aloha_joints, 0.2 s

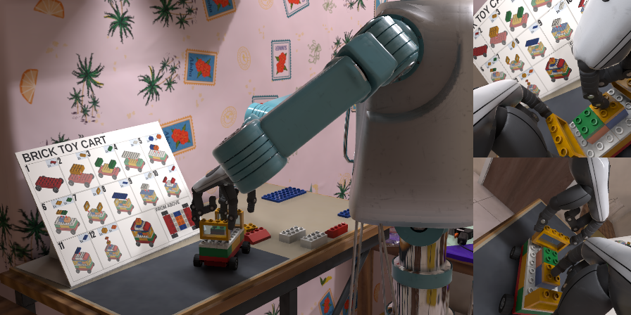R joints 62 17 -86 97 51 -51 13, 400 69 106, 1 0 -100, 36 93 1, 47, tips 15 5 125, 15 90 126, 6 44 75. L joints 50 49 -78 127 18 -83 85, 405 181 113, -2 -3 -100, -99 -12 2, 38, tips 17 -11 125, 16 -83 125, 6 -45 63. Torso joints 382. Base. Camera -203 1427 585, 39 -89 -23, -92 -40 -2
[0.873, 0.860, -1.365, 2.209, 0.322, -1.442, 1.480, 0.39, 0.017, -0.011, 0.125, 0.016, -0.083, 0.125, 0.006, -0.045, 0.063, 1.081, 0.303, -1.499, 1.691, 0.885, -0.895, 0.227, 0.49, 0.015, 0.005, 0.125, 0.015, 0.090, 0.126, 0.006, 0.044, 0.075, 0.382, 0.000, 0.000, 0.000]

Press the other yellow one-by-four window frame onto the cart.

[0.874, 0.853, -1.374, 2.199, 0.310, -1.452, 1.469, 0.23, 0.020, -0.050, 0.114, 0.019, -0.044, 0.115, 0.006, -0.045, 0.062, 1.080, 0.301, -1.501, 1.686, 0.887, -0.898, 0.226, 0.49, 0.015, 0.004, 0.125, 0.015, 0.090, 0.126, 0.006, 0.044, 0.075, 0.382, 0.000, 0.000, 0.000]
